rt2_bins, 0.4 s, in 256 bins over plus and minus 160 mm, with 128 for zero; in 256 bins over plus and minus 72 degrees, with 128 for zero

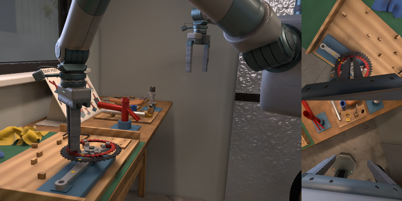R 510 -113 1088, 0 0 -100, 0 -100 0, 128. L 444 591 896, 0 0 -100, 98 -22 0, 10. Camera -173 958 1158, 66 -73 -18, -73 -68 4

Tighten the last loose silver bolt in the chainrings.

0 128 128 128 128 128 128 0 128 128 128 128 128 128 254
